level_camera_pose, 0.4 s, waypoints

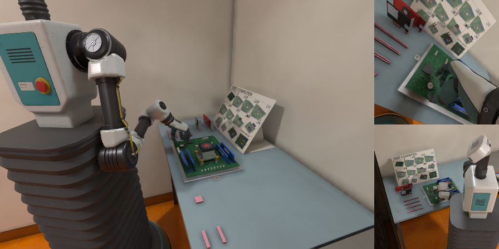R -55 447 799, 0 100 0, 97 0 25, 33, tips 17 17 123, 18 82 127, 5 48 100, -10 42 59, -22 41 53. Base. Camera 510, -2 41 91, 100 6 0
R486612450500600500597500525033t500500500i500500500m500500500r500500500l500500500 B500500500

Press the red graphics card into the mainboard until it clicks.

R486612450500600500597500525096t497471501i505525497m501559525r500499506l501498506
